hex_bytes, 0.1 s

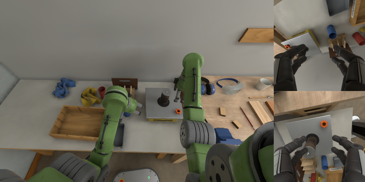R 249 620 433, 0 100 0, -17 0 -99, 67, tips 19 -42 146, 18 42 146, -18 42 147, -18 -42 147. L -28 590 336, 18 90 40, -91 0 41, 72, tips 18 44 147, 18 -44 147, -18 -44 147, -18 44 147. Base. Camera 789, 0 80 60, 100 0 0

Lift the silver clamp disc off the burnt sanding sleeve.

74A7818058008008007628008008008008008008008008008008008007FD8048038008008006EA800800800800800800800800800800800800800800800
